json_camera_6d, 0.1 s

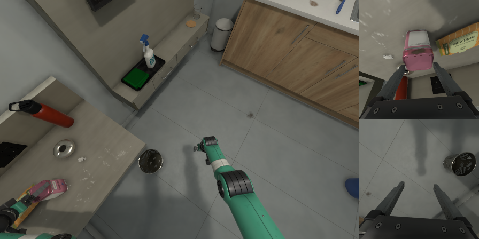R 142 201 832, 0 36 93, -100 -1 1, 80. L -665 333 592, -31 -11 95, -82 54 -21, 77. Base. Camera 1560, 0 -36 -93
{"right": {"position": [0.142, 0.201, 0.832], "rotation": [-0.015, 0.932, -0.362, -1.000, -0.014, 0.005], "gripper": 0.080}, "left": {"position": [-0.665, 0.333, 0.592], "rotation": [0.484, 0.838, 0.251, -0.819, 0.535, -0.207], "gripper": 0.077}, "base": [0.000, 0.000, 0.000]}

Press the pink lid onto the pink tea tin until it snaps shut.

{"right": {"position": [0.143, 0.200, 0.832], "rotation": [-0.015, 0.932, -0.362, -1.000, -0.014, 0.006], "gripper": 0.080}, "left": {"position": [-0.664, 0.335, 0.595], "rotation": [0.487, 0.839, 0.242, -0.818, 0.535, -0.212], "gripper": 0.064}, "base": [0.000, 0.000, 0.000]}
